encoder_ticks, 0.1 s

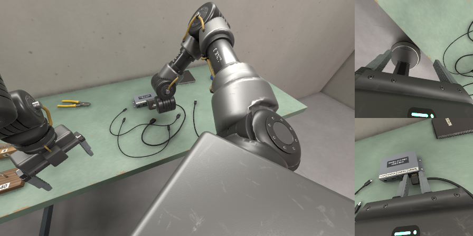R joints -64 129 23 120 -41 -61 -1, 538 -514 884, 69 -45 -57, -55 -83 0, 26. L joints 128 -12 -122 96 -46 33 -159, 454 -57 992, 0 0 -100, 0 -100 0, 110. Torso joints 687. Camera 96 -68 1384, 39 -58 -71, -83 -56 0
1322,3516,2307,3413,1579,1350,2042,26,3507,1909,663,3142,1529,2425,238,110,687

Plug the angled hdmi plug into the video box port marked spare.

1323,3525,2312,3451,1515,1333,2117,10,3507,1908,663,3141,1528,2425,238,110,687
